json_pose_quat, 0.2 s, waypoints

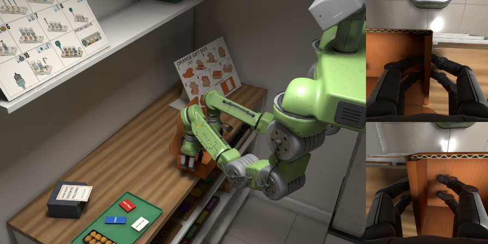R 495 -227 881, 1 -10 -100, -1 100 -10, 39, tips 19 -28 147, 18 27 146, -18 28 147, -18 -28 147. L 496 -25 901, 0 -1 -100, 0 100 -1, 3, tips 18 11 142, 18 -9 141, -18 -9 141, -18 11 143. Base. Camera -57 1054 1961, 40 -72 -57, -88 -48 0
{"right": {"position": [0.495, -0.227, 0.881], "rotation": [0.004, -0.005, 0.999, -0.049], "gripper": 0.039, "thumb": [0.019, -0.028, 0.147], "index": [0.018, 0.027, 0.146], "middle": [-0.018, 0.028, 0.147], "ring": [-0.018, -0.028, 0.147]}, "left": {"position": [0.496, -0.025, 0.901], "rotation": [0.001, 0.002, 1.000, -0.005], "gripper": 0.003, "thumb": [0.018, 0.011, 0.142], "index": [0.018, -0.009, 0.141], "middle": [-0.018, -0.009, 0.141], "ring": [-0.018, 0.011, 0.143]}, "base": [0.000, 0.000, 0.000]}

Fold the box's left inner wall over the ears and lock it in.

{"right": {"position": [0.493, -0.229, 0.872], "rotation": [0.000, -0.002, 0.999, -0.048], "gripper": 0.050, "index": [0.018, 0.037, 0.149], "middle": [-0.018, 0.031, 0.148], "ring": [-0.018, -0.027, 0.146]}, "left": {"position": [0.497, -0.027, 0.901], "rotation": [0.001, 0.002, 1.000, -0.002], "gripper": 0.000, "thumb": [0.018, -0.005, 0.133], "index": [0.018, 0.012, 0.129], "middle": [-0.018, 0.013, 0.129], "ring": [-0.018, -0.017, 0.126]}}
